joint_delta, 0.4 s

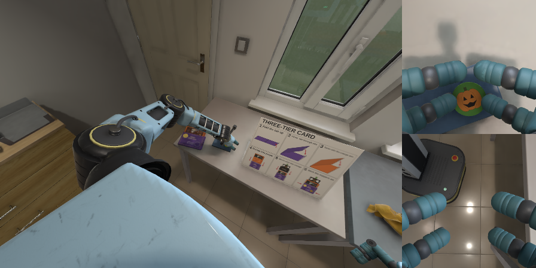R joints 21 78 -38 107 114 -75 -1, 361 -270 233, -17 60 -78, 96 28 0, 34, tips 19 -25 109, 19 25 109, -19 25 110, -19 -25 110. L joints 61 40 -106 68 -134 32 -26, 575 281 29, 47 2 -88, 4 -100 0, 4, tips 19 11 106, 19 -9 105, -19 -19 110, -19 19 109. Torso joints 831. Base. Head 46 52. Camera 106 54 744, 43 45 -79, 72 -69 0

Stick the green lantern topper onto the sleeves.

R500499500499499500500499t500500500i500500500m500500501r500500500 L518523504541503522499499t500500500i500500500m500510494r500489494 B500500500
